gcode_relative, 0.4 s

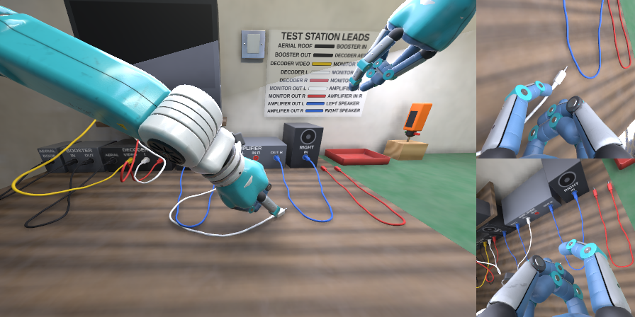R 492 -228 1083, 60 27 -76, -69 -30 -65, 0, tips 0 18 96, 15 0 123, 0 -16 68, -15 0 123. L 430 -53 864, 37 -53 -76, 44 -62 65, 0, tips 0 -18 96, 15 0 123, 0 16 68, -15 0 123. Base. Head 0 20. Camera 170 0 1056, 94 0 -35, 0 -100 0

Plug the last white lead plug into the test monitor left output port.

T1 G91 G1 X-0.7 Y0.3 Z0.2
T2 G91 G1 X0.3 Y-3.0 Z-2.4 A0.1 B0.2 C-0.1 S0.0
